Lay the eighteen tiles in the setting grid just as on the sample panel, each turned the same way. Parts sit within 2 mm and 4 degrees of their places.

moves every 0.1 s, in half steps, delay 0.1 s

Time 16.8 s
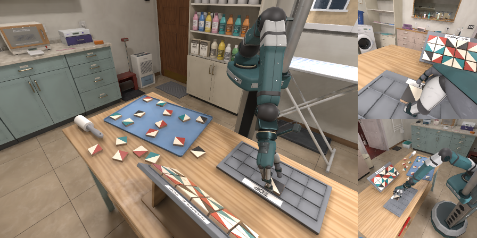C535 R579622340537585462429500429039t515510624i515584626m506544574e588516442

R438466554508504508500
R426482563508504508500
R424494565510504508500
R423498568510504508500
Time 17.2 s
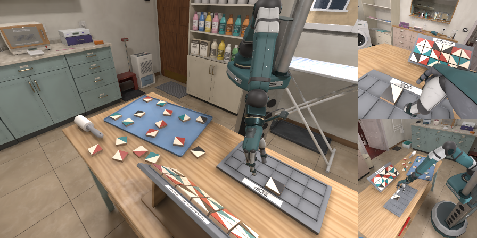C535 R567618351532588465427500431040t515509624i515584626m506544574e584509448

R419500569510506508500
R419500569510506508500
R421498568511504510500
R421498568509504510500
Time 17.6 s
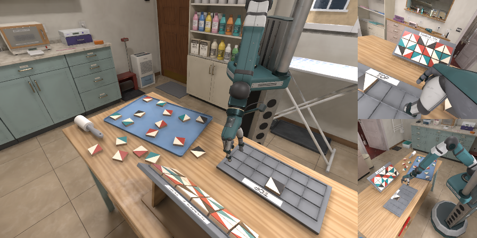C535 R550618365525592471425500434040t515509624i515584626m506544574e578504454

R419498569508506508500
R419500569510506508500
R419500569510504508500
R421500568510504508500
